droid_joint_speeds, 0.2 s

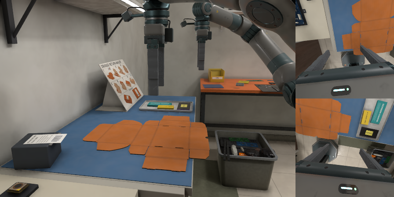R joints 158 54 -128 101 -51 104 -141, 461 -388 262, 0 0 -100, 0 -100 0, 128. L joints 134 20 -110 76 -50 97 -128, 606 110 254, 0 0 -100, 0 -100 0, 128. Torso joints 461. Base. Camera 519 769 374, 17 -96 -23, -99 -17 -2

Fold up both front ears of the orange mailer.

[0.00, 0.00, 0.00, 0.00, 0.00, 0.00, 0.00, 0.00, 0.00, 0.00, 0.00, 0.00, 0.00, 0.00, 0.00, 0.00, 0.000, -0.090, -0.273, -0.02]
